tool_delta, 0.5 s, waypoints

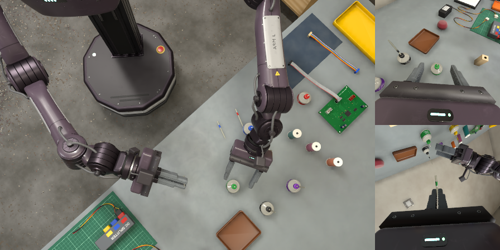R -13 786 -29, 95 15 -29, 32 -35 88, 3. L 157 910 -25, -25 66 -71, -94 -1 33, 68. Camera 994, 0 99 15, 100 0 0

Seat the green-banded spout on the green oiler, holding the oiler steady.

R501505501500499497497 L499500502500500500500
